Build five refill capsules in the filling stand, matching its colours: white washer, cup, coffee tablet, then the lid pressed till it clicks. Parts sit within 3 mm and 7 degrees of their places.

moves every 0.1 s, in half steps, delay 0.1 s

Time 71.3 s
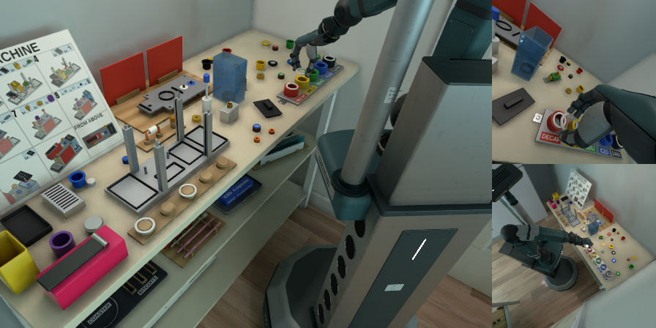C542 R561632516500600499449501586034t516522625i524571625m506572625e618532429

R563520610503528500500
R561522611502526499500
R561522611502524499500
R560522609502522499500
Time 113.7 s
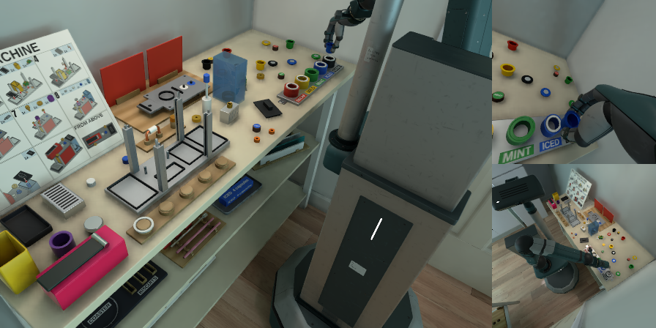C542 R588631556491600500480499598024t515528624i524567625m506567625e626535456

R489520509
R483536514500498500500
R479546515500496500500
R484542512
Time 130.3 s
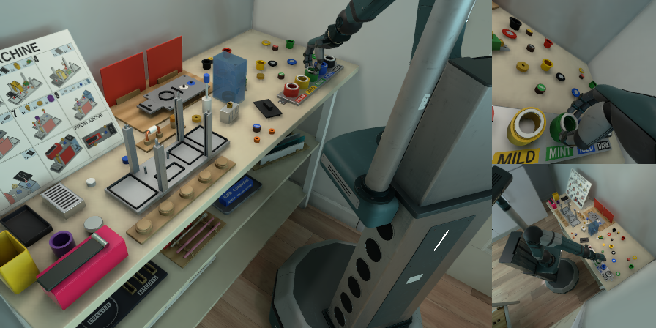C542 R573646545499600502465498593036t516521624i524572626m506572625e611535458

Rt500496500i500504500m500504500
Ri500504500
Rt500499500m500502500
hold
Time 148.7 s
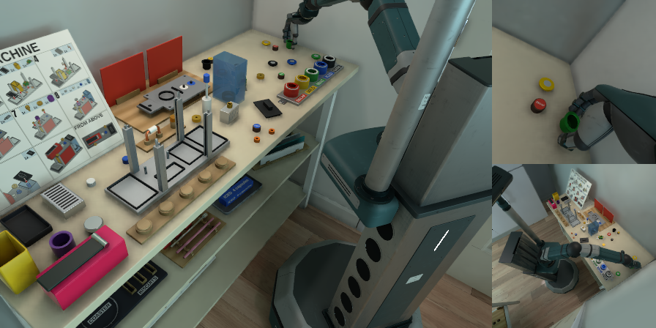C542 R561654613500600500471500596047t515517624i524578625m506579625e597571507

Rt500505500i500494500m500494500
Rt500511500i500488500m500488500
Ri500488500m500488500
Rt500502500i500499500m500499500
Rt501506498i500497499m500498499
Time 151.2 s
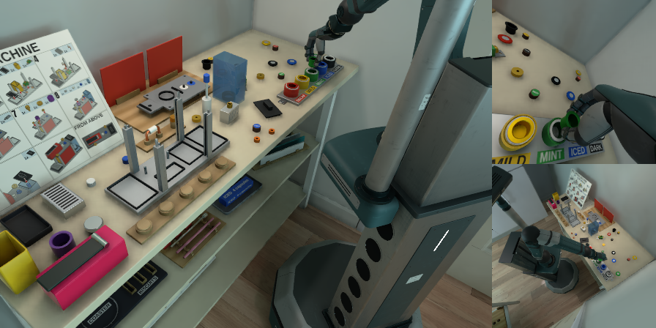C542 R574641546500600500465500594024t515528624i524566625m506567625e612534455

hold
hold
hold
R500508500
R500516500
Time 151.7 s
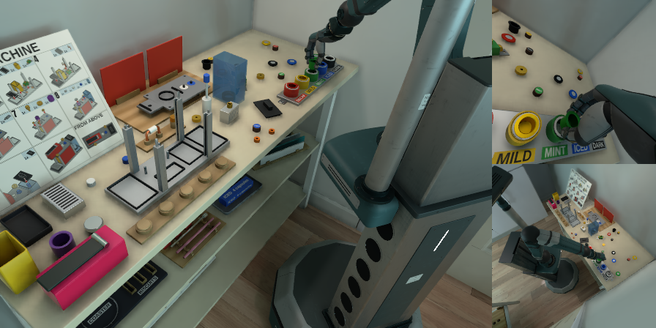C542 R574642545500600500465500594024t515528624i524566625m506567625e612534455

R500518500
R500516500
R502512499
R500508500t500506498i499497499m500497499
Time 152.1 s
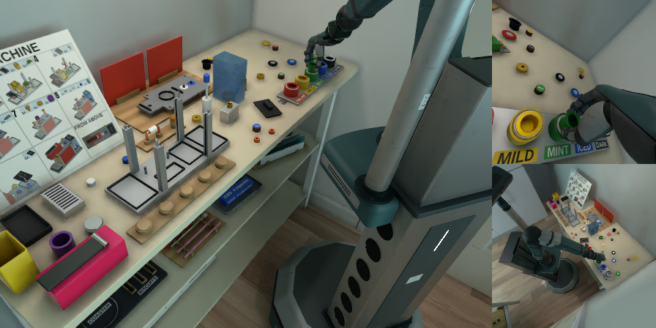C542 R574645545500600500465500594024t515528624i524566625m506567625e611535458

R500504500t500502500i500499500m500499500
R500502500t500499500i500501500m500501500
Rt500497500i500503500m500503500
Rt500495500i500505500m500506500
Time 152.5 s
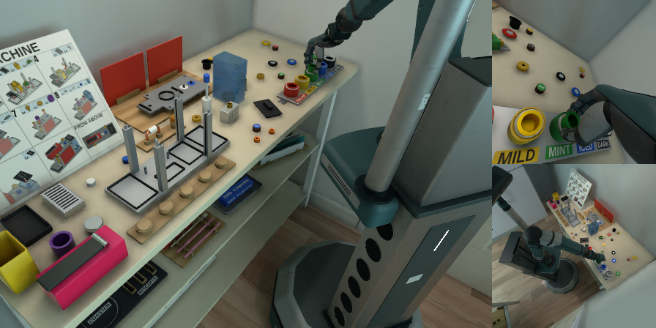C542 R574646545500600500465500594025t515527624i524567625m506567625e611535458

Rt500489500i500510500m500511500
Rt500491500i500508500m500512500
Rm500506500
Rm500501500
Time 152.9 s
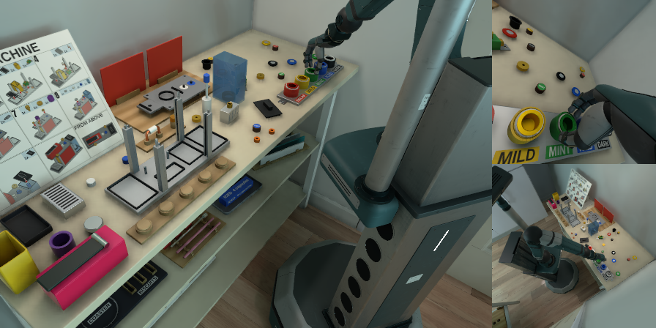C542 R574646545500600500465500594043t515518624i524576625m506577625e611535458

Rm500498500
R500498500t500497500i500502500m500501500
R494488500500498500500
R483476502500496500500t500498500i500502500
R457470505500490500500
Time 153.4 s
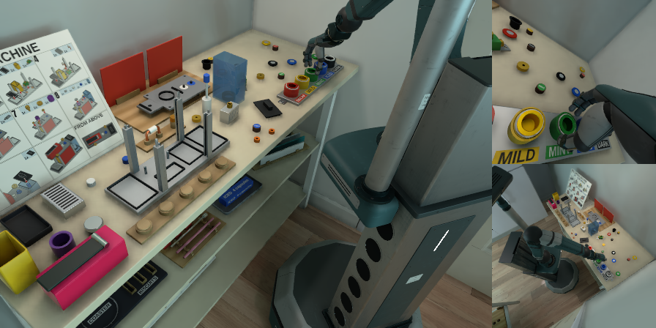C542 R573645545500600500464500593050t515514624i524579625m506580625e611535457

R430474510500486500500
R407486511500482500500
R393496510501480502500
R386500511501480502500
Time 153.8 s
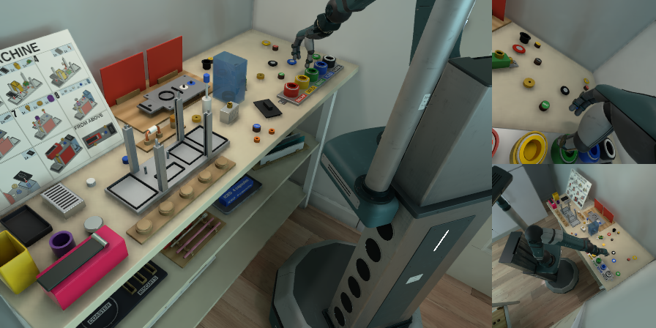C542 R561641547500600500456501590051t515514624i524579625m507580625e608535459

R383500511501480502500
R383500511500482500500
R384500510500482500500
R384500510501484502500
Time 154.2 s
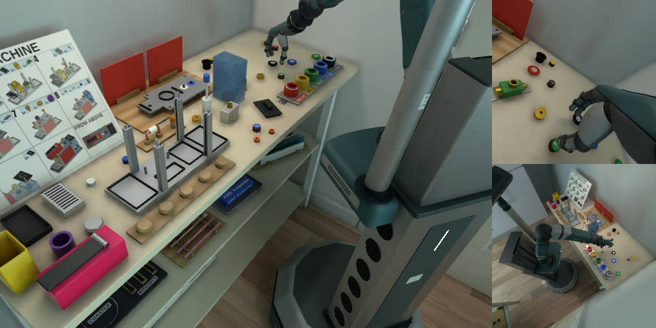C542 R535640551501600500442501582051t515514624i524579625m507580625e596541469

R384500510501484502500
R386500511501486502500
R386500511501486502500
R386500511501488502500
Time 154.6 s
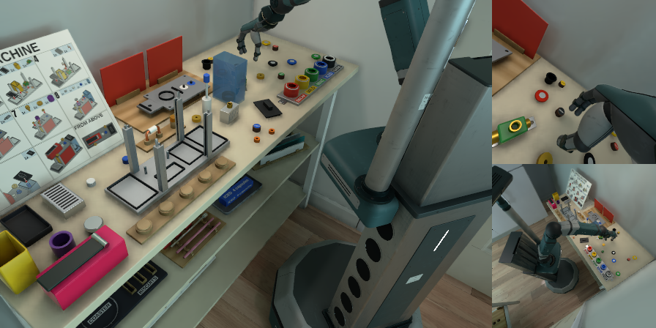C542 R512640554501600500434500575051t515514624i524579625m507580625e584549476

R386500511501488502500
R391508512501490502500
R402518508501490502500
R426524506
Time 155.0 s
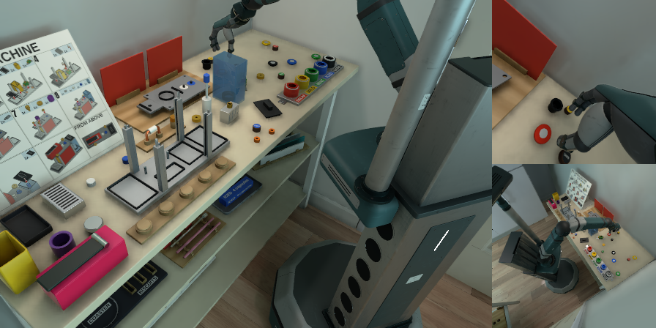C542 R492641556501600500428500570051t515514624i524579625m507580625e575558481

R453522504501496502500
R477514501
hold
R500500500
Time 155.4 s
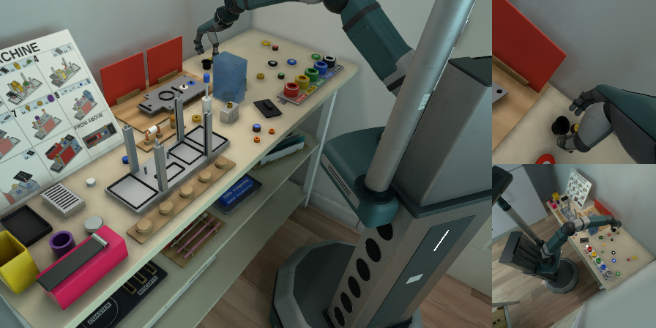C542 R481645557500600500426500567051t515514624i524579625m507580625e567566484

hold
R500502500
R498514501
R498528501
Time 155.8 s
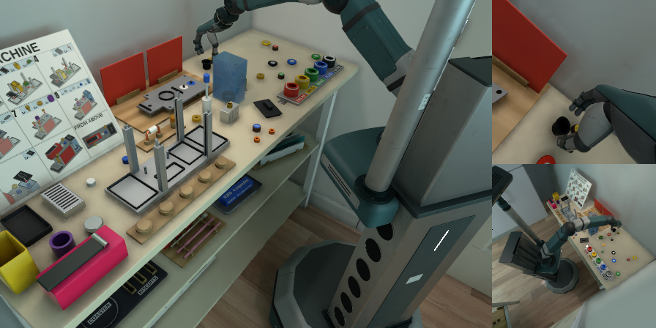C542 R481646557500600500426500567051t515514624i524579625m507580625e567567484

R500536500
R500536500t500501500
R500526500t500505500i500498500m500498500
R500514500500500500500t500502500
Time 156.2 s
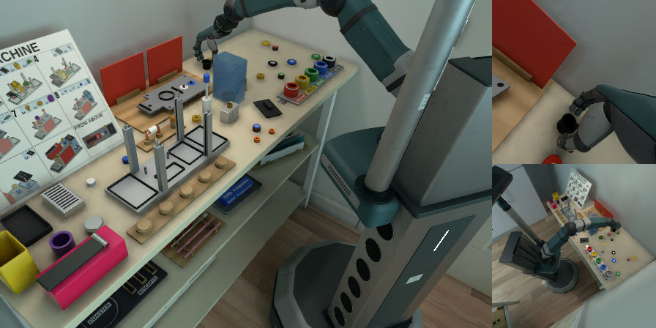C542 R481653557500600500426500567050t515514624i524579625m507580625e566569485

Rt500504500
Rt500499500
Rt500511500i500489500m500489500
R500500500t500511500i500488500
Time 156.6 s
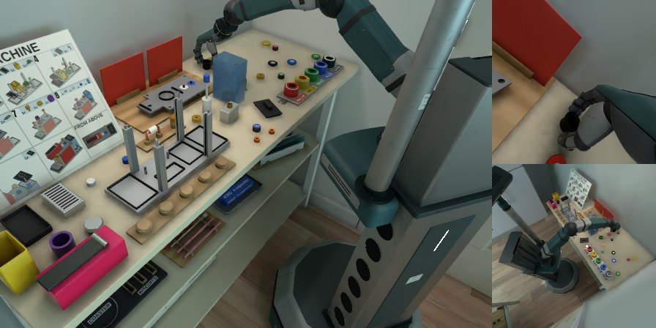C542 R481654557500600500426500567046t515517624i524578625m506578625e566569485

Rt500511500i500489500m500488500
Rt500502500i499499500m500499500
Rt500505498i499498499m500498499
Rt501509497i499496498m500497498
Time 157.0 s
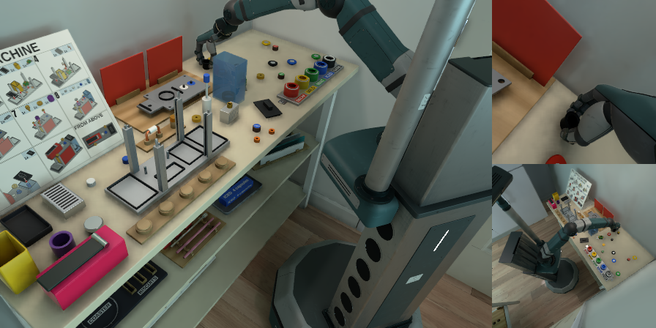C542 R480654557500600500426500567027t515526625i524568625m507568625e566569485

R503494500i500496499
R507480502i500495499m500496499
R521458503500502500500
R539436506500506500500
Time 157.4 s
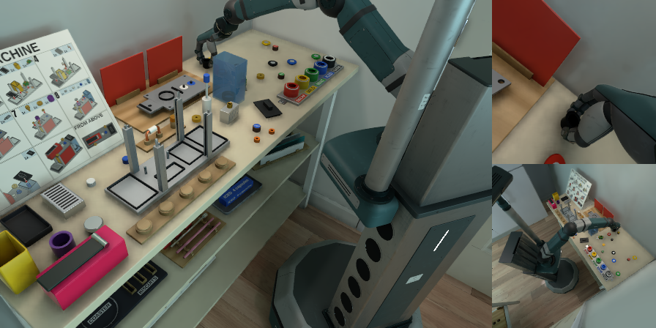C542 R481651557500600500426500567024t515529623i524567625m507568625e567567485

R563432509500508500500
R584446512500512500500
R598466516499514498500
R608484518499516498500
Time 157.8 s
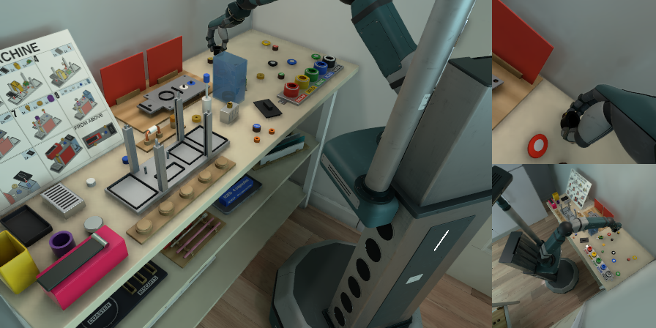C542 R493640559499600500429499571024t515528623i524567625m507567625e575558482

R613496518500516500500
R616500519500516500500
R615500520499518498500
R615500520499518498500
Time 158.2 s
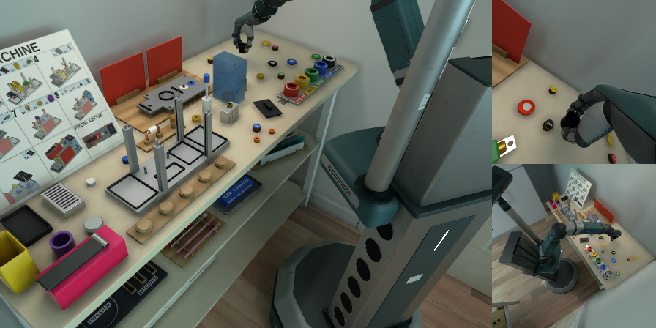C542 R515638562499600500438499579024t515528623i524567625m507567625e586549478

R616500521499518498500
R618500520499520498500
R618500520500520500500
R615500520500520500500
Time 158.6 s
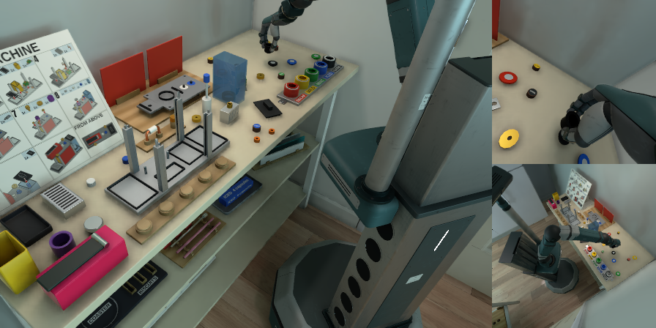C542 R538638565500600500449500586024t515528623i524567625m507567625e596544475

R618498520499520498500
R618500520499522498500
R618500520500522500500
R618500520500522500500
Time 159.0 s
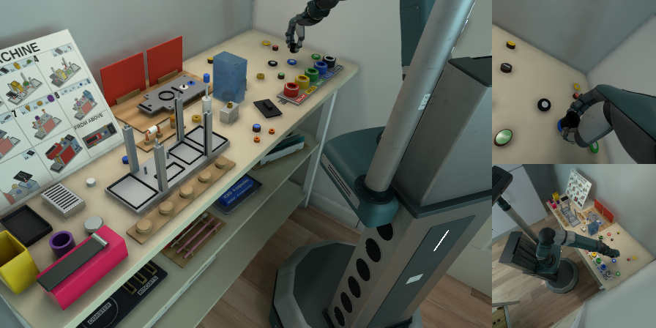C542 R564638569500600500465500594024t515528623i524567625m507567625e606540472

R616502519500522500500
R613506518500522500500
R595512516500518500500
R569518512499514498500
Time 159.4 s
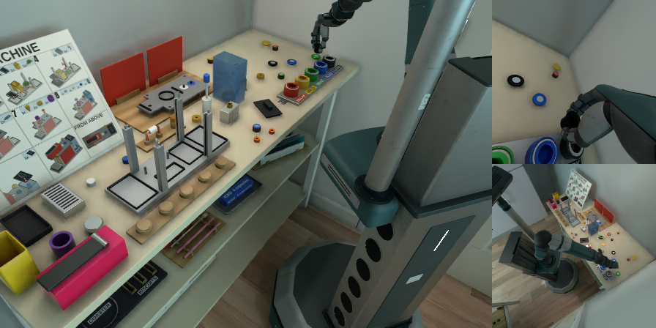C542 R584639572499600500479500598024t515528623i524567625m507567625e611539471

R541516507
R521508503
hold
R503500500
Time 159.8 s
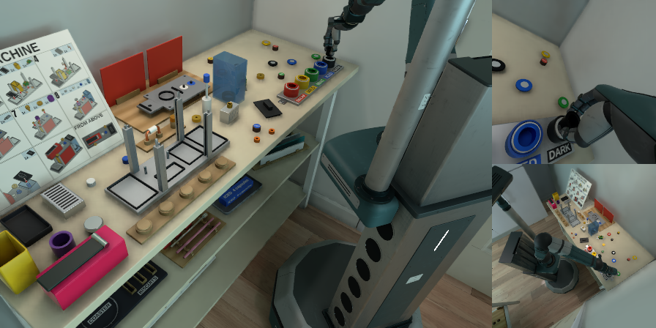C542 R594642573500600499485501599024t515528623i524567625m507567625e613540473

hold
R501504502
R501510502
R500516500
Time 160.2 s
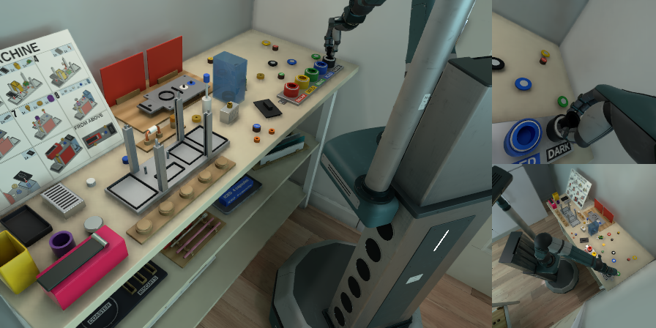C542 R594643574500600500485500599024t515528623i524567625m507567625e613540474

R500518500
R500516500
R500512500
R500506500t500504500i499498500m500498500
